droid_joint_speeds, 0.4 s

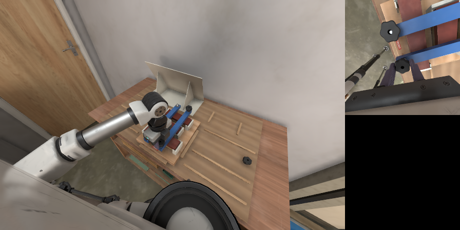R joints -105 93 76 142 77 96 71, 484 163 132, 0 0 -100, 95 -32 0, 37. Torso joints 618. Base. Camera 246 25 590, 66 22 -72, 32 -95 0

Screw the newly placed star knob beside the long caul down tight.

[0.00, -0.04, -0.01, 0.00, 0.00, 0.02, 0.26, 0.75, 0.000, 0.000, 0.000, 0.000]
